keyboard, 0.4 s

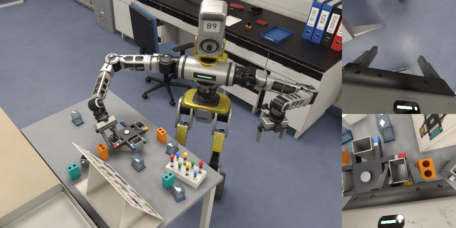R -276 1126 1124, 41 80 -44, -73 0 -69, 51. L 493 1028 1059, 0 100 0, 98 0 20, 110. Base. Camera 1202, 1 64 77, 100 -2 0

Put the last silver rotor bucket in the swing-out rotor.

R> a2 r33 s1 e1
